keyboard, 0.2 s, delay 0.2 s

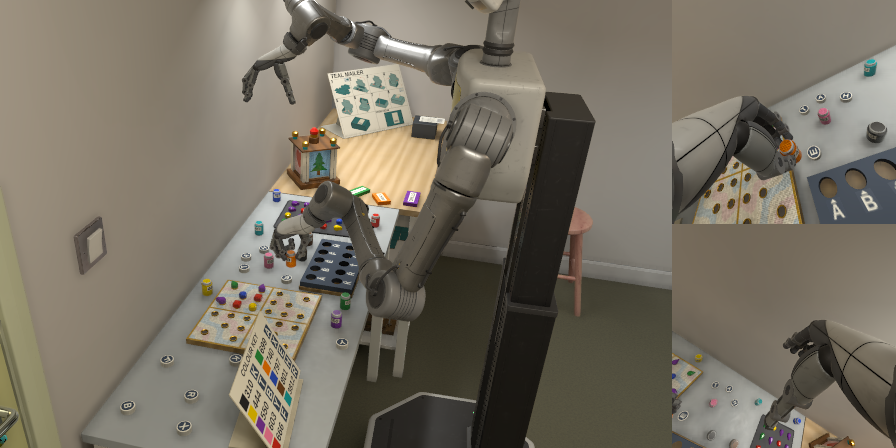R -158 494 1625, 0 100 0, -98 0 18, 104, tips 9 -10 133, 25 112 135, 7 113 135, -11 113 131. L -85 879 1459, 1 99 14, 99 0 -10, 21, tips 16 -32 133, 26 -70 136, 7 -68 135, -11 -47 60. Base. Camera 990, 2 47 88, 100 -4 0

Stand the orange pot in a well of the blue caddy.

L> d37 r1 w32 e7 x15
